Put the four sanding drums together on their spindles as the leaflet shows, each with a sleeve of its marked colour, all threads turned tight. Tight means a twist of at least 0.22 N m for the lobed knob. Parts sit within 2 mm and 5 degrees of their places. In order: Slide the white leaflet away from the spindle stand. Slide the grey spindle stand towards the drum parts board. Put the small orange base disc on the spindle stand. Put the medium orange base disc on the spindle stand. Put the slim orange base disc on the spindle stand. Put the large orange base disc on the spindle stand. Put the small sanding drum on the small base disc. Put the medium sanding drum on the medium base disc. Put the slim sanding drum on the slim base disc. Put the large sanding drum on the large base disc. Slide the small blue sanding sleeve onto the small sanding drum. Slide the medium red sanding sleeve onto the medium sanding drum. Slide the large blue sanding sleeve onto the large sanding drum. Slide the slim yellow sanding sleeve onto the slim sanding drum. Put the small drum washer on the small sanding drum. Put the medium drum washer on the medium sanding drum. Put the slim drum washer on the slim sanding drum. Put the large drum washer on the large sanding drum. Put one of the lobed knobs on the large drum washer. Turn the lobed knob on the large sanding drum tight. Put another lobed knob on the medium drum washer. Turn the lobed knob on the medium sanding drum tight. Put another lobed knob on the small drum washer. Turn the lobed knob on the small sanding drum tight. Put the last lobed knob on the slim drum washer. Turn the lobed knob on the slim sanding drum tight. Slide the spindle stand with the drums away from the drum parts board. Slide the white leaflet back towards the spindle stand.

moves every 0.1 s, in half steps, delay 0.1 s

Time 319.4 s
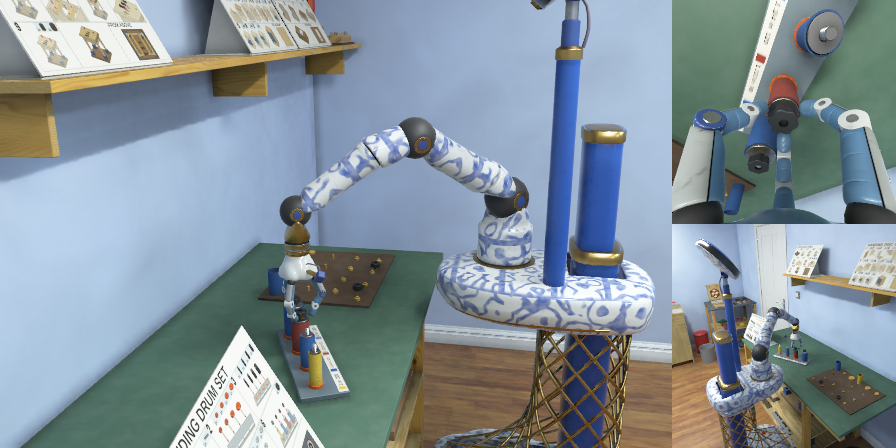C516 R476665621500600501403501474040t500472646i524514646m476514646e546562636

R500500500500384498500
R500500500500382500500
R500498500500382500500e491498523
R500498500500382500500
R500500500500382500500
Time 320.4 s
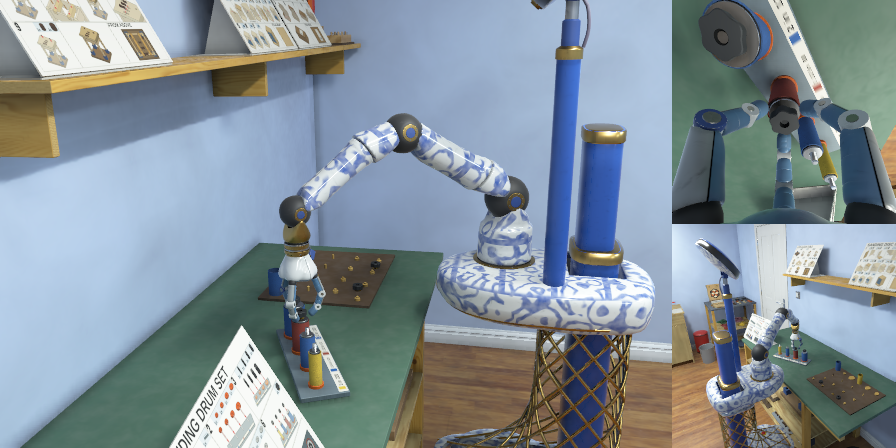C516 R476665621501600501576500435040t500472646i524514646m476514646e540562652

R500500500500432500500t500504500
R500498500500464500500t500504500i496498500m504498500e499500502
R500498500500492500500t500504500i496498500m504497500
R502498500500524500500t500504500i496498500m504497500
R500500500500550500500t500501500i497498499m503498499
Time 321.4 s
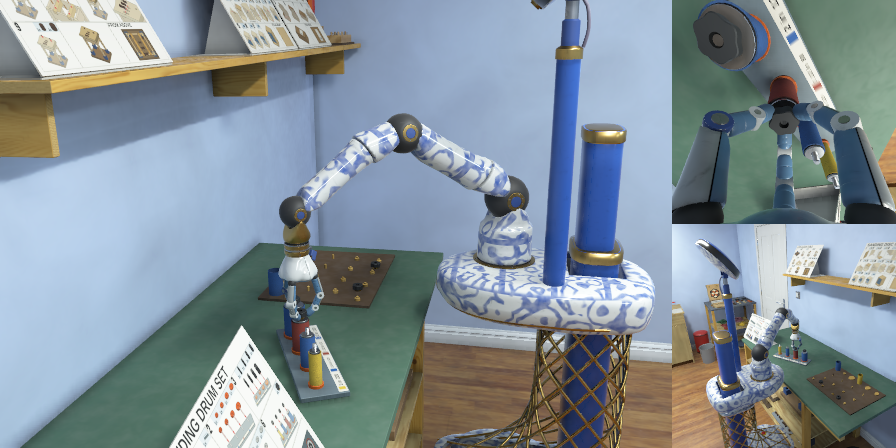C516 R477665621502600501566500425024t500480645i517509645m483511646e541562650

R500498502500618500500e513498468
R500498502500618500500
R498498500500618500500t500519490
R498498500500616500500m525484483
R500498500500616500500
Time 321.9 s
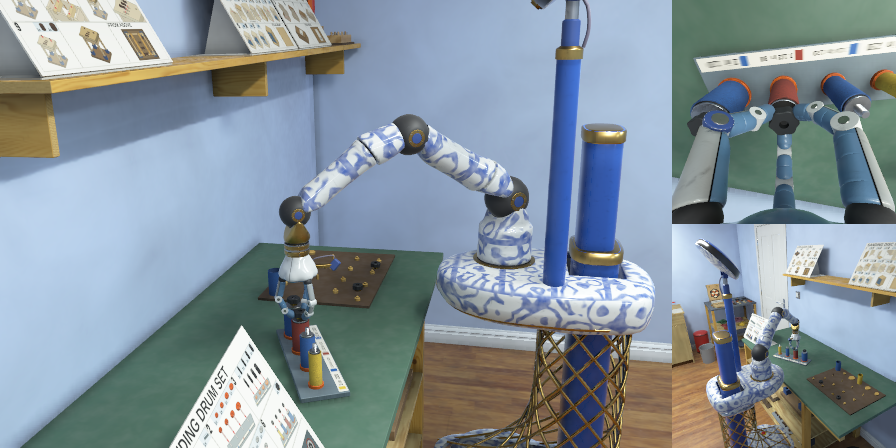C516 R477665621502600500454501411023t500480645i517509645m483510645e543561642

R500498502500618500500
R500498502500618500500
R500498502502618500500e514508464
R500498502502618500500
R500498502500618500500
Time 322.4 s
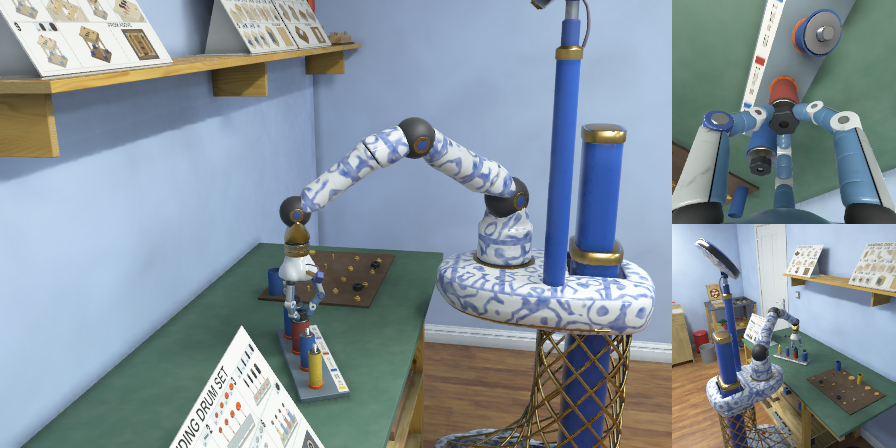C516 R477665621501600500400501500023t500480645i517509645m483510645e546563635

R500498502500618502500
R500498502502618500500
R500498502500618500500
R500498502500618500500
R500498502500618500500
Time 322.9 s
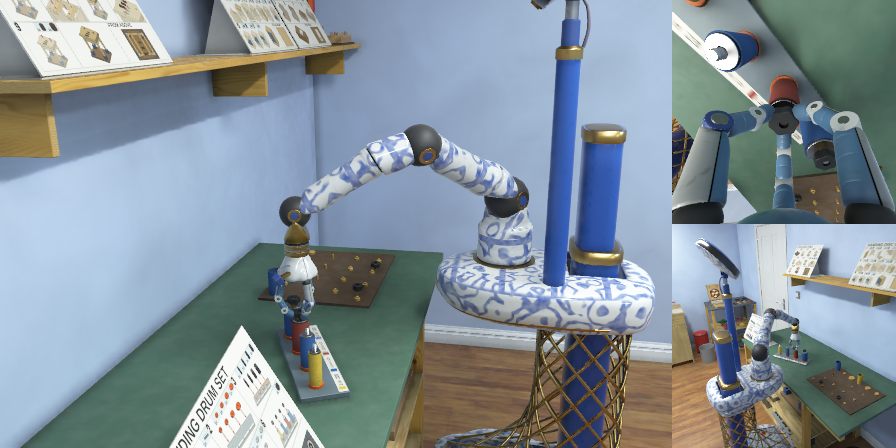C516 R476665621501600500444500583023t500480645i517509645m483510645e549565627

R500498502502618500500e511520469
R500498502502614500500
R500498500500594500500
R500498500500568502500
R500498502500536500500
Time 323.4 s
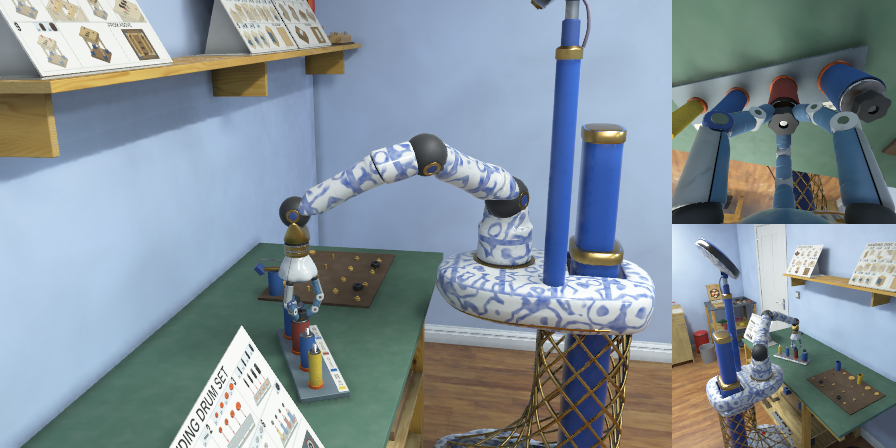C516 R476665621501600501551499586023t500480645i516510645m482510645e551570621

R500498500500512500500t500517492i478488487m523486486
Rt500513494i483491491m517489490
Rm518489490
Rt500510496i487493493m514491493
Rt500504499i495497498m505497498
Rt500499500i501500500m500501500
Rm499501500
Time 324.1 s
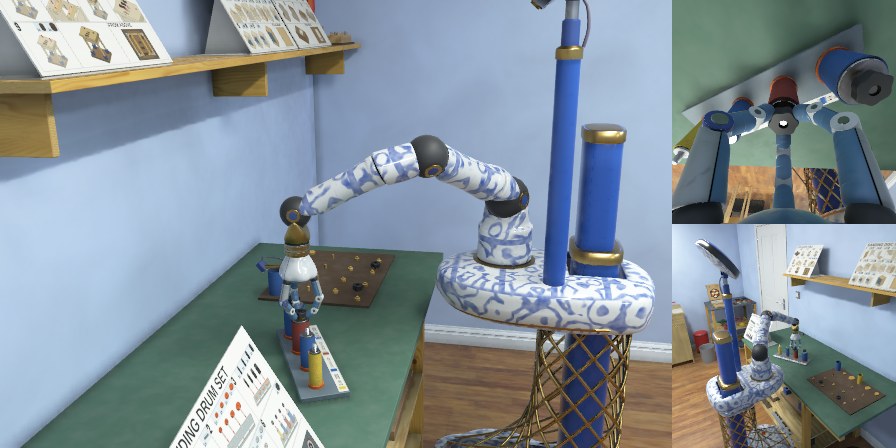C516 R476665621500600501564499576025t500479646i517510646m481510646e551570620

R500500500500498500500t500498500i501501500
Rt500498499i501501499m499500499
R500500502500496500500t500496500i503502500m497501500
R500498502500476500500t500498500m497502500
R500498500500452500500i503502500m497502500
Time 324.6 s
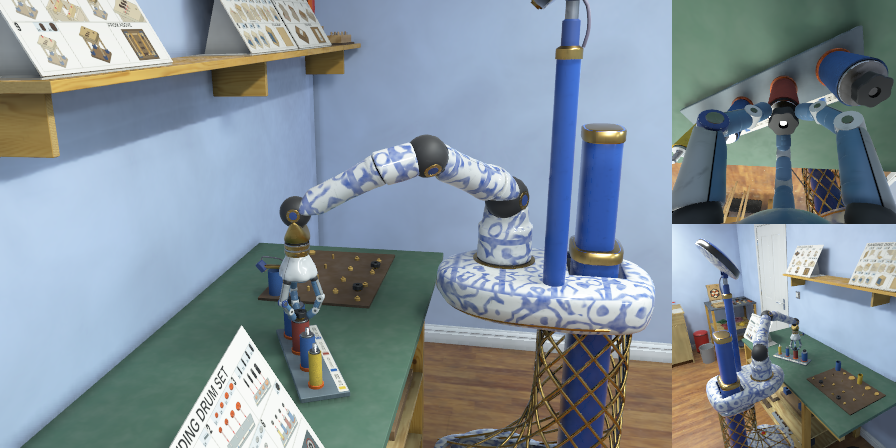C516 R476665621500600501561499579032t500475645i520512645m479512646e551570620

R502500500500420500500t500498500i503501500
R500500500500396500500t500497501i503501501e494488518
R500498500500384500500m499501501
R500498500500382500500i502501501
R500500502500382500500
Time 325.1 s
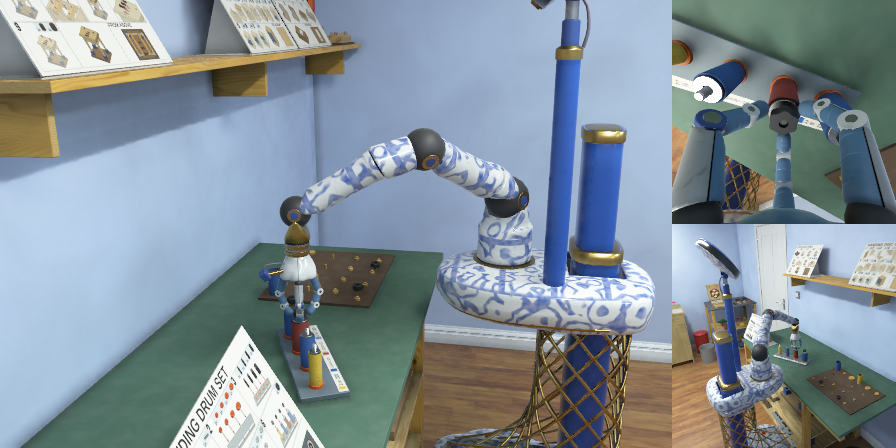C516 R476665621500600501481499598039t500472646i524514646m476514646e550567624

R500500502500382500500t500499500
R500500500500382500500
R500498500500382500500
R500498500500384500500e491492523
R502500500500384498500
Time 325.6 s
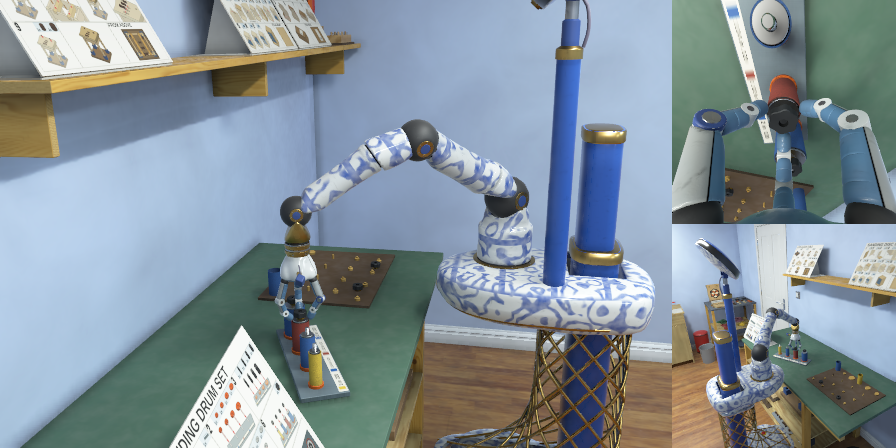C516 R476665621500600500408500539041t500472646i524514647m476514647e547563632

R500500500500382500500
R500498500500382500500
R500498500500382500500
R500500500500382500500
R500500500500382500500
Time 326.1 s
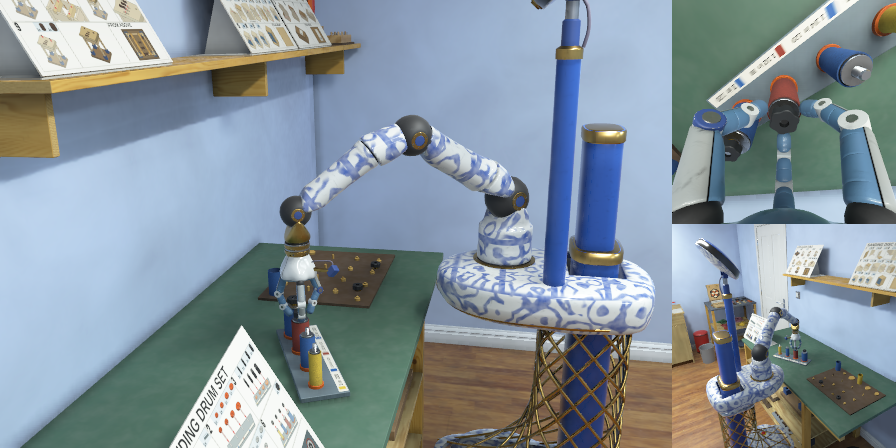C516 R476665621501600500430501428041t500471646i524514647m476514647e545561640

R500500500500382500500
R500498500500382500500e491500523
R500500500500384500500
R500500500500384500500
R500500502500382500500
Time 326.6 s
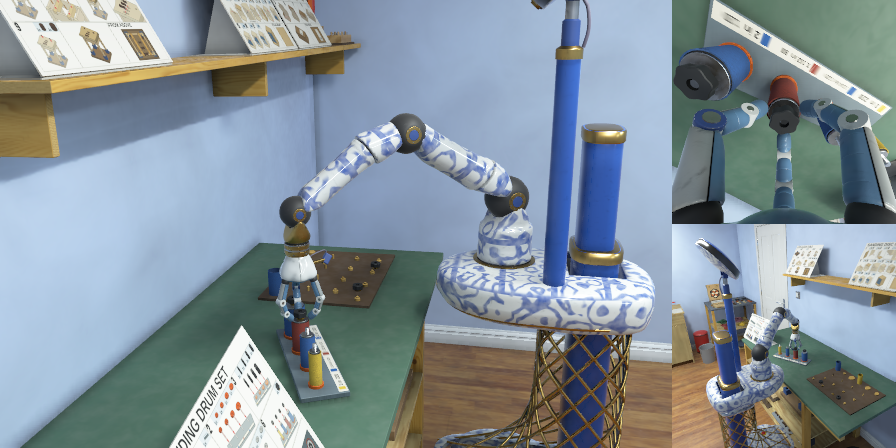C516 R476665621501600500531500405041t500471646i524514647m476514647e542561647

R500498502500382500500
R500498500500386500500t500502500i498498500m503498500
R500500500500406500500t500508500i493496500m508495500
R500500500500432500500t500507501i495497500m505497500
R500500500500464500500t500507498i490495496m510494496
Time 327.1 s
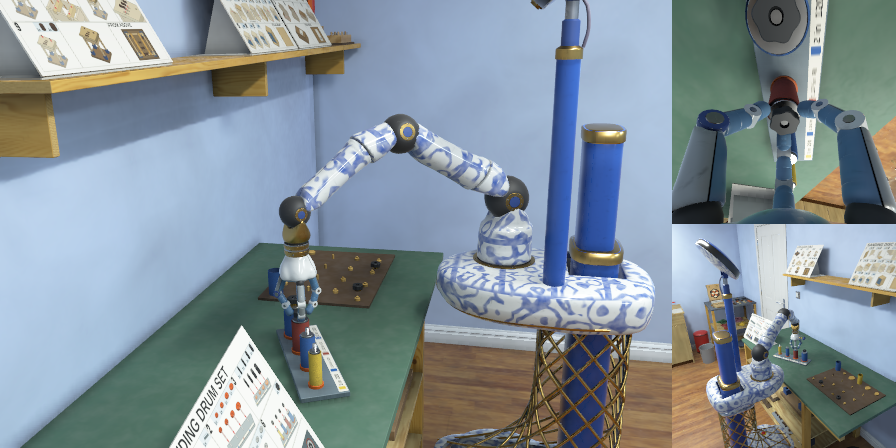C516 R476665621501600501596499473032t500476646i521512647m480511647e539562654

R500500500500494500500t500513493i481489489m520489488
R500500500500522500500t500519489i474485483m528485482
R500498500500548502500t500514493i480489488m522488487
R500496502500578502500
R500496502500602500500t500514492i478489487m522487486e511492470
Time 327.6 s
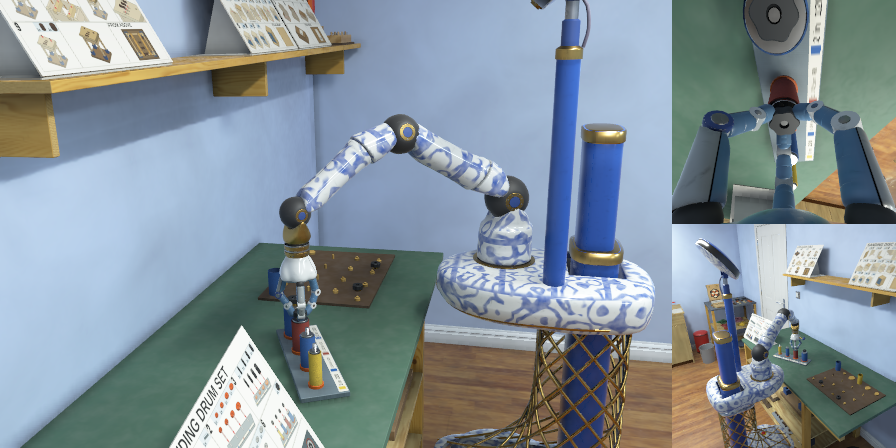C516 R476666621501600501594499466024t500481645i517509645m483510646e539563654

R500498500500612500500t500517491i475487485m525486484
R500498500500614500500t500519490i473486482m528484481
R500496502500614500500t500520489i471485481m529483480
R500496500500612500500
R500496500500612500500
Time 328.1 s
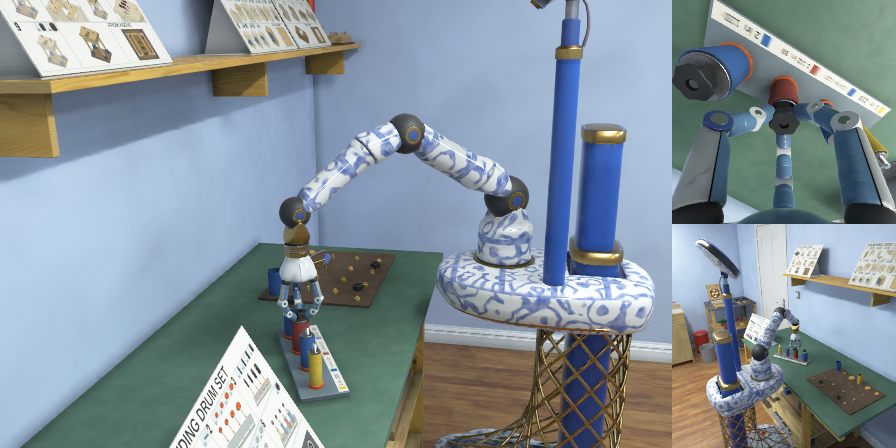C516 R477666621502600500512500401023t500481645i517509645m483509645e542561647

R500496502500614500500
R500496502500614500500
R500496502500612500500e512504466
R500496502500612500500
R500496500502614500500
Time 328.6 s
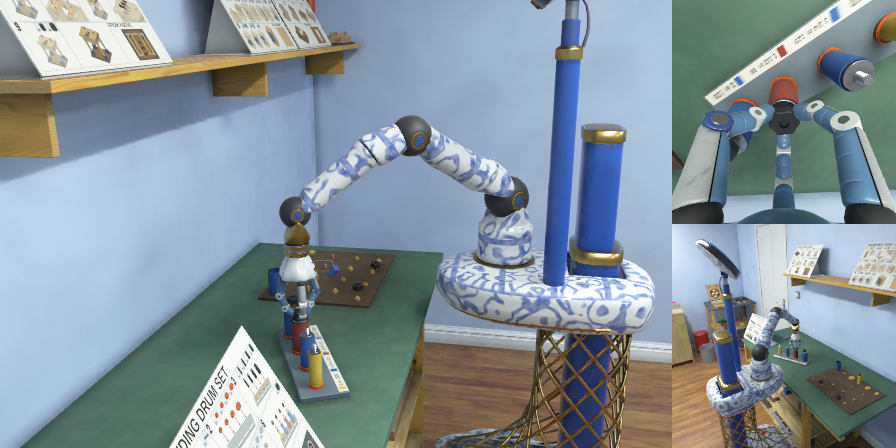C516 R477666621501600500427501432023t500481645i517509645m483509645e544562640

R500498502502614500500
R500498502500612500500
R500496502500612500500
R500496502500614500500
R500498502500614500500
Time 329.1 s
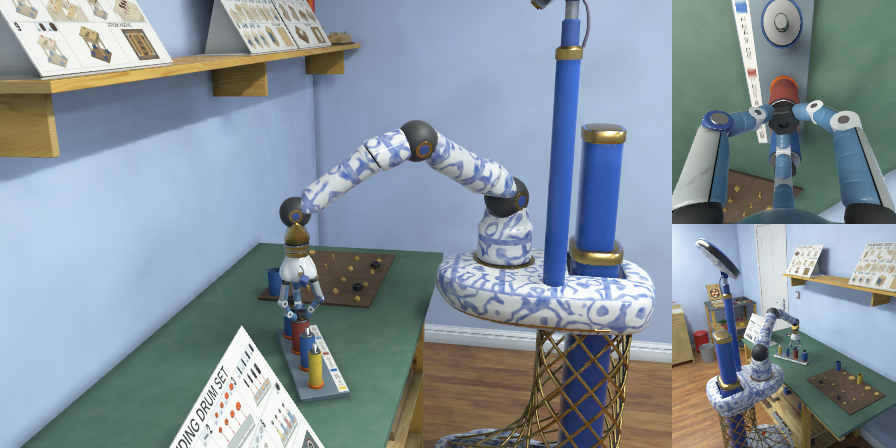C516 R476666621501600500404501529023t500480645i517509645m483509645e547563633

R500498502500610500500
R500496500502590500500e510512473
R500496500502564500500
R500496500500534502500
hold
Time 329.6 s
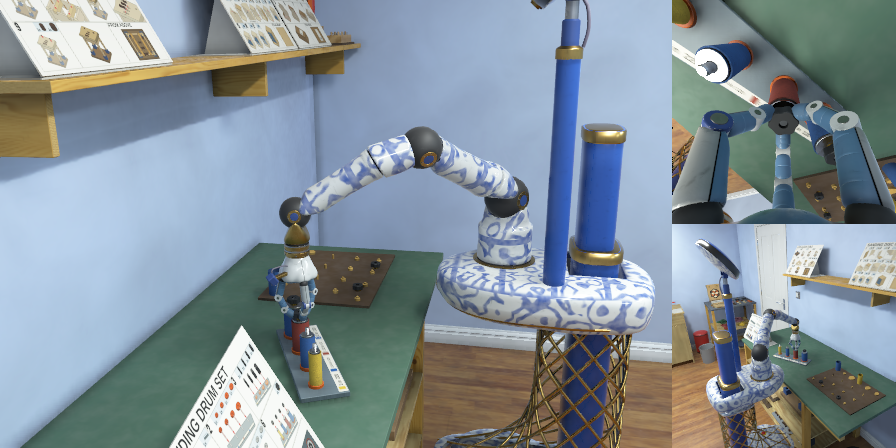C516 R476666621501600501461500592023t500480645i517509645m483509646e549566626

R500496502500502500500
hold
hold
R500496500500516500500
R500496500500532500500
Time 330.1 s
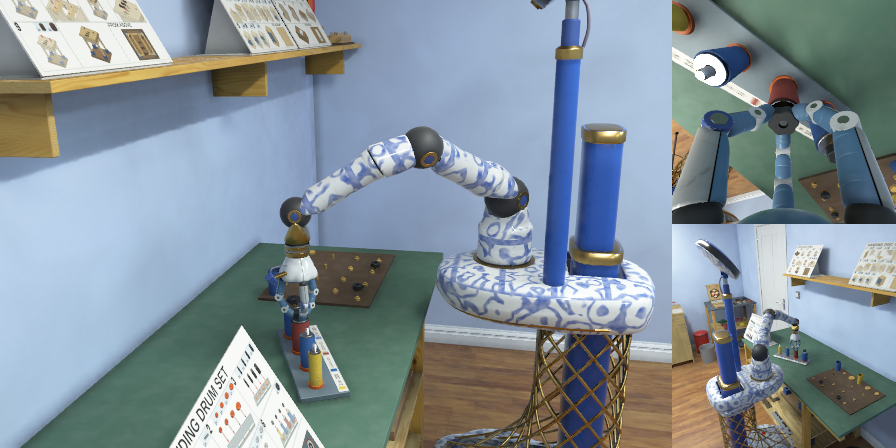C516 R476666621501600501466500594023t500480645i517509645m483509646e549566626

R500496500500538500500
R500498502500538500500i471486480m529484479
R500498502500538500500
R500496500500536500500
R500496500500536500500
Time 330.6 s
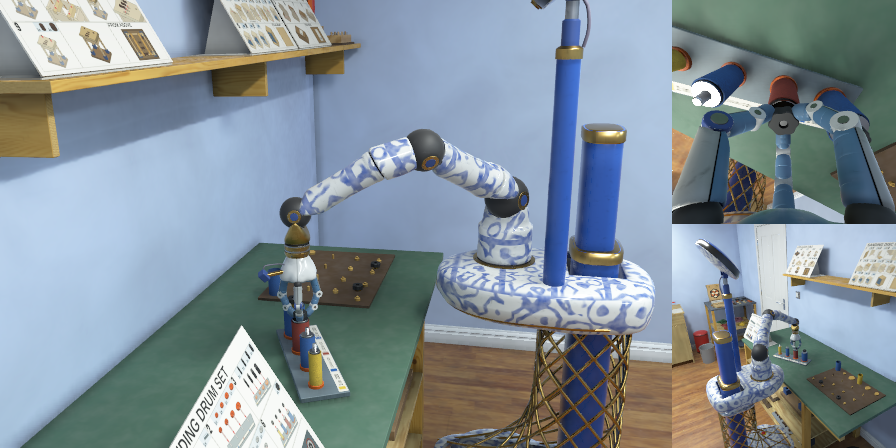C516 R476666621501600501501499600023t500480645i517509645m483509646e550567624

R500496502500538500500
R500496502500538500500
R500496502500538500500
R500496500500538500500
R500498500500538500500
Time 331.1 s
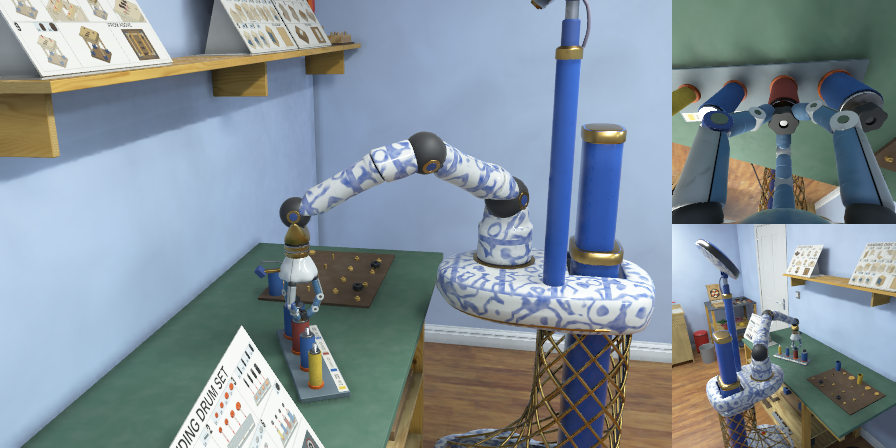C516 R476666621501600501531499595023t500480645i517508645m483509646e550569622

R500498502500538500500i470488480m527482479e507508488
R500496502500538500500
R500496502500540500500
R500496502500538500500
R500496502500528500500i469489479m526480479
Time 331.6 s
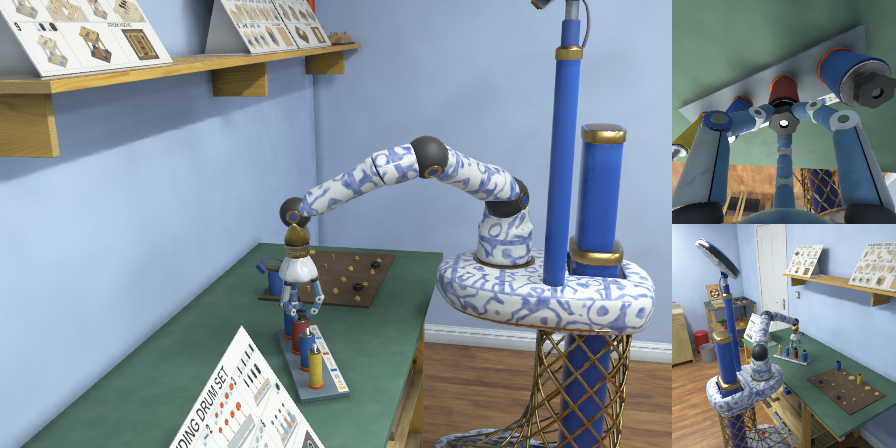C516 R477666621501600501564499576023t500480645i518507645m484511645e551571620

R499498502500520500500
R499496502500516500500i467491479m525479480
R499496502500514500500
R499498502500514500500
R499496502500514502500m524478480
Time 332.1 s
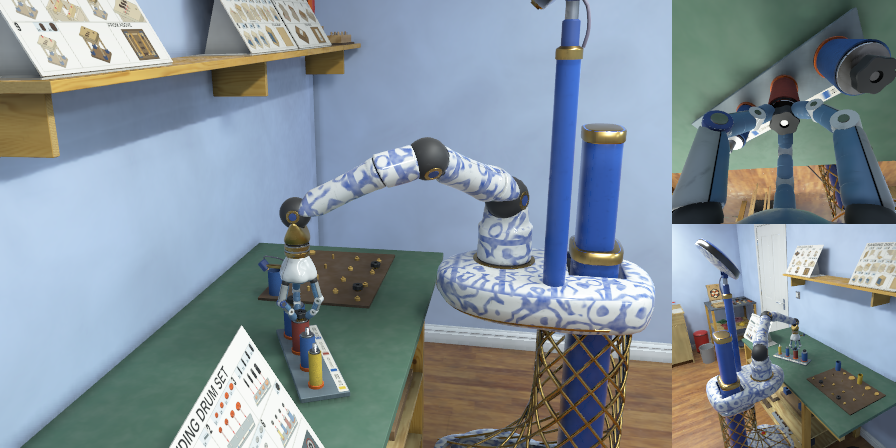C516 R476666621501600501576499565023t500480645i519507645m484511645e551571619

R500500500500498500500
hold
Ri466492479m524477480
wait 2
Rt500514493i475493486m518483487
R500498502500500500500t500504498i492498497m506495497
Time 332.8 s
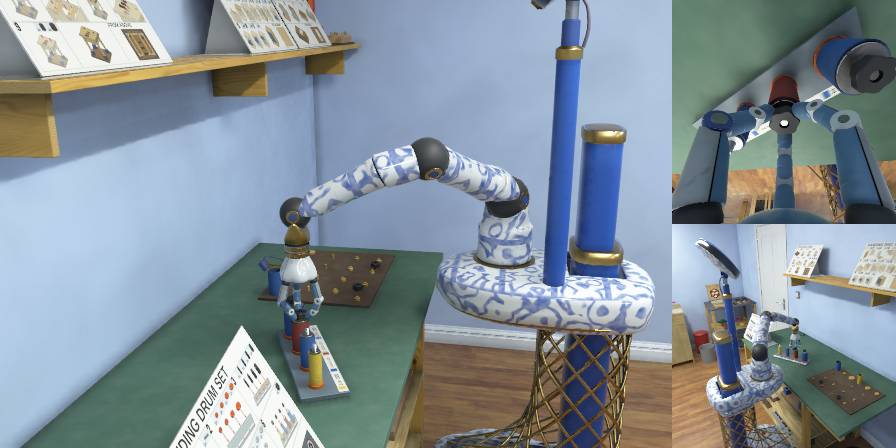C516 R476666621501600501575499566023t500480645i518508645m484511645e551571619

Rt500499500i501500500m499500500
Rt500499500i501501500m499501500
R500500500t500499500i501501500m499501500
R500498500t500498500i501502500m498501500
R500484500t500496500i503503500m497501500
R501468504i502502500
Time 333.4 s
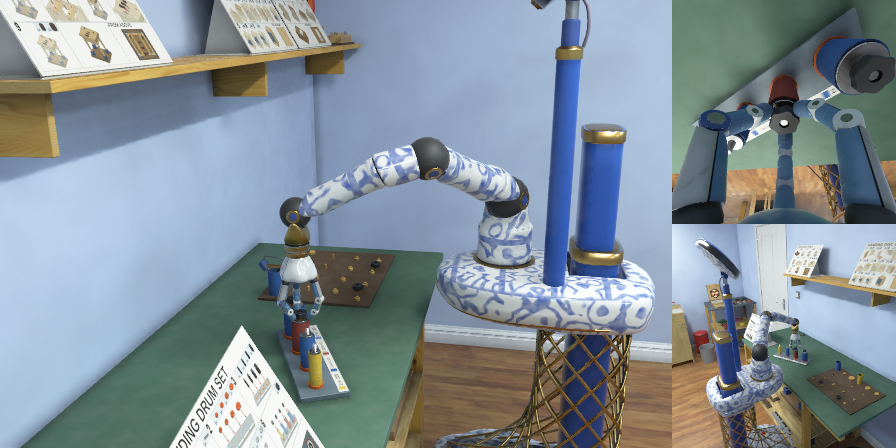C516 R477665621501600501575499566029t500477645i521508646m482513646e551571619

R506456515500498500500i503503500m496501500
R511452530500492500500t500498501i502503501m496502501
R522458556500480500500t500497501i502503501m496501501
R530468581500466498500i501503501
R534482599500446498500
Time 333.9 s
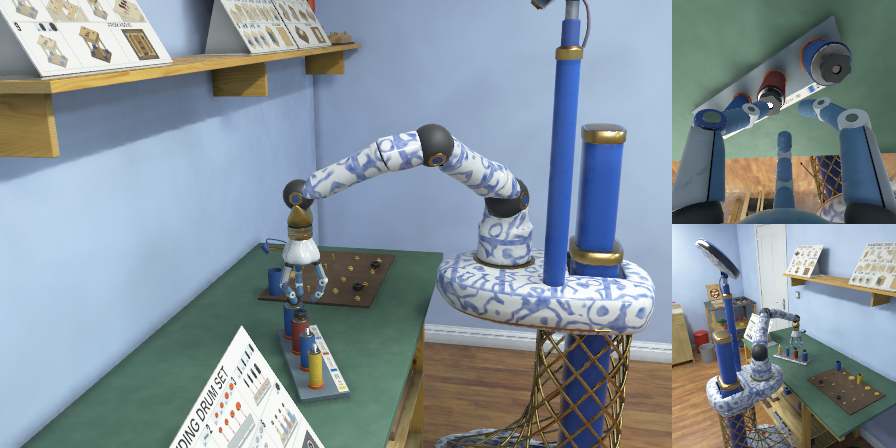C516 R478656625500600501572499569038t500473646i524512646m477514646e555563622

R536494605500430500500i501501500
R536502606502420500500e505456554
R538506606502416500500m499501500e502464557
R536510606501416498500
R536512606501416498500
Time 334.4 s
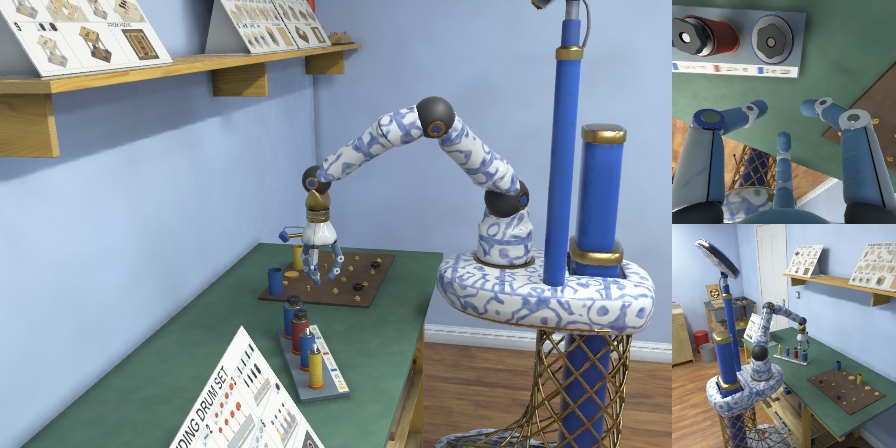C516 R488654655500600500515500599042t500471646i526514646m475514647e557550637

R538516606500414500500
R538520604500414500500
R536522605502416500500
R535524603502416500500
R535526603500416500500
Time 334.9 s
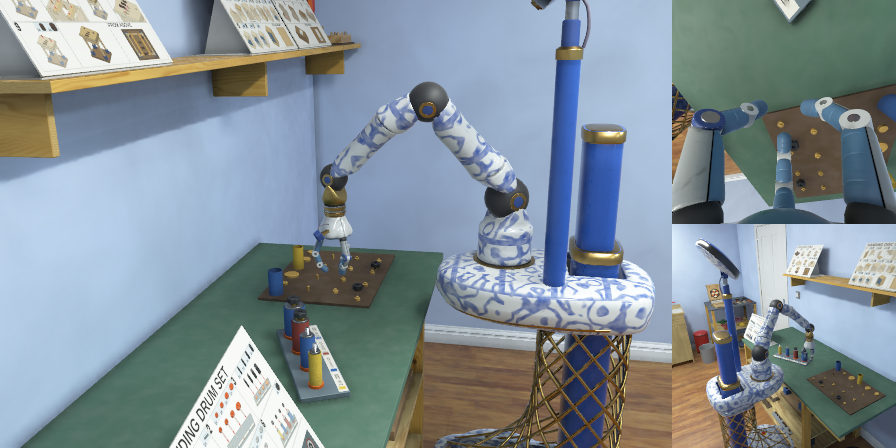C516 R499658683501600500441500580043t500471646i526514646m474515647e556543656

R535530603500416500500
R535532601500424500500
R536536598502436500500
R531538587502454500500
R525538570500472500500
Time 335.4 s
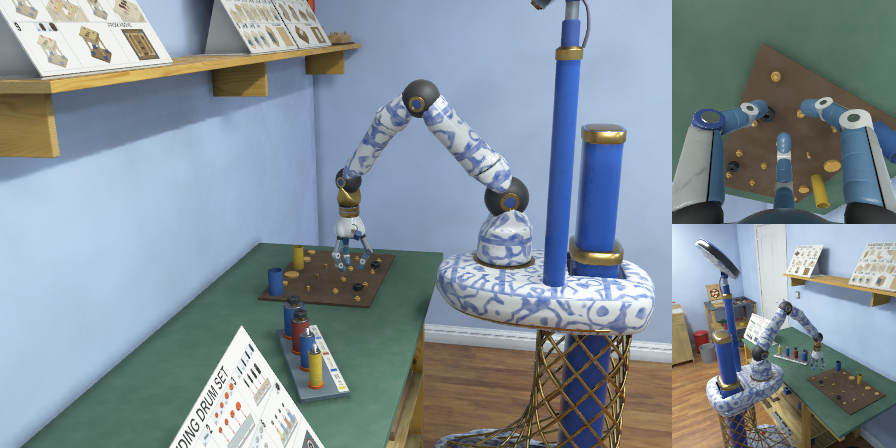C516 R507666707501600500404501527043t500471646i526514646m474515647e554544678

R516534548500486500500
R511528528500494500500
R505516511
R501506504
hold
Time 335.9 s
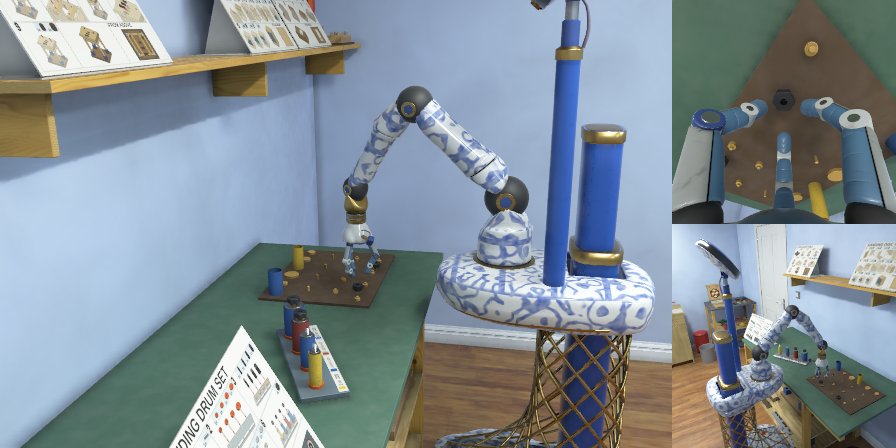C516 R513675721501600499400501508043t500471646i526514646m474515647e551549688

hold
R500512500
R500528500
R500542500e477526506
R500548500
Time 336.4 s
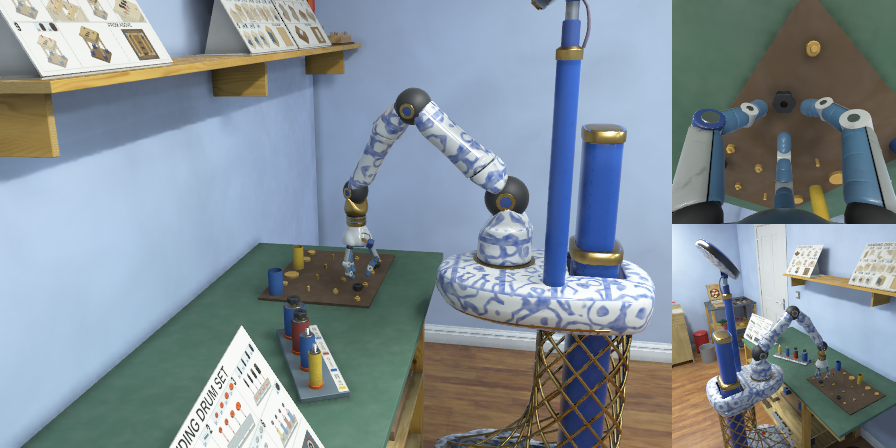C516 R513677721501600500400501508043t500471646i526514646m474515647e550550689

R500542500
R500530502t500502500i498499500m503498499
R500516500t500507500i493496500m505497499
Rt500510500i491495500m504497500
Rt500504500i496498500m504498500
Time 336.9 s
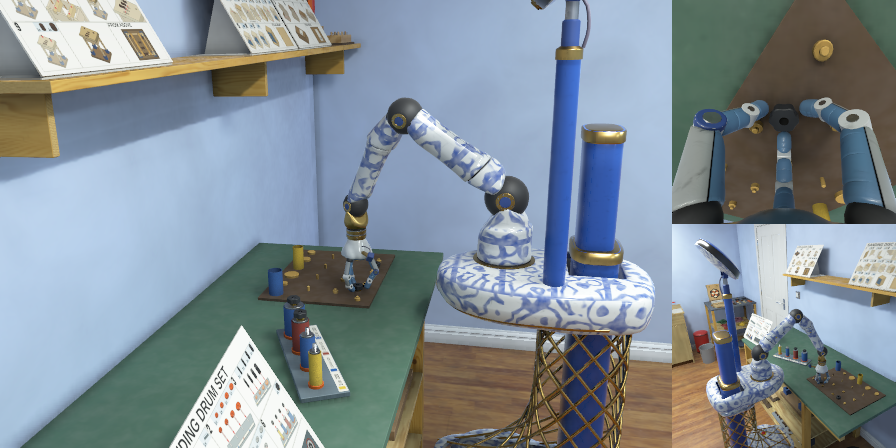C516 R513688721501600500400501508038t500474646i524513647m477514646e545556691

Rt500504500i496498500m503498500
R500498500500498500500t500499500i499500500m504498500
Rt500501500i498499499m501500500
Rt500506498i492495496m507496497
Rt500511495i486492492m512493493
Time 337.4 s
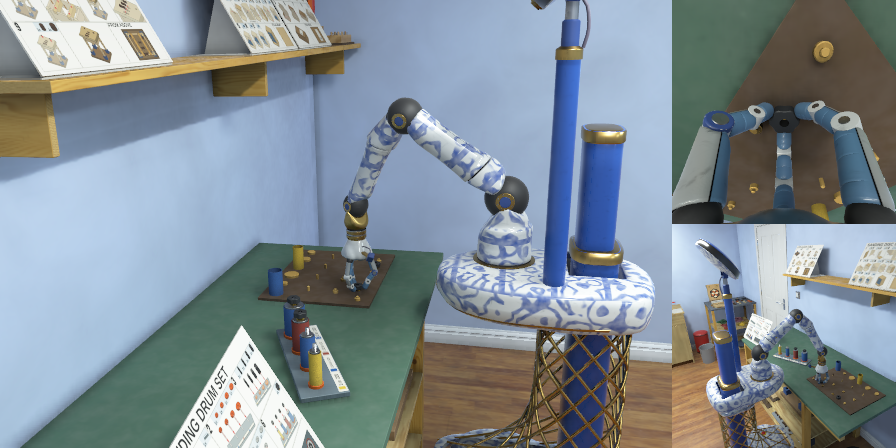C516 R513688721501600500400501507028t500478647i519511647m481511647e545556691

Rt500513494i483490491m516490491
Rm515491492
Rt500513494i483490491m516491492
hold
hold
R500484500
